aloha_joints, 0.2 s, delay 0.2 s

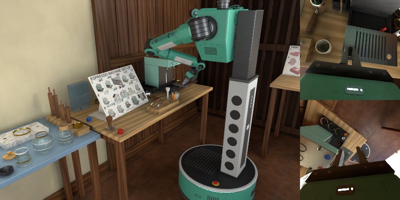R joints 126 71 -117 123 -77 90 -86, 455 -360 404, 0 0 -100, -70 -71 0, 40. L joints 73 -4 -127 121 -150 99 -41, 336 -45 107, 61 0 -79, 0 -100 -1, 12. Torso joints 713. Base. Camera -577 1462 628, 60 -72 -35, -77 -64 -2
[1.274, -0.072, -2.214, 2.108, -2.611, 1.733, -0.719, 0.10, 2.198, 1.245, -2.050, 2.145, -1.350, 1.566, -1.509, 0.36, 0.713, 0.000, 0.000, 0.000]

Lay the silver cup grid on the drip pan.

[1.374, -0.004, -2.169, 1.975, -2.577, 1.544, -0.854, 0.00, 2.198, 1.245, -2.049, 2.146, -1.350, 1.566, -1.509, 0.36, 0.713, 0.000, 0.000, 0.000]
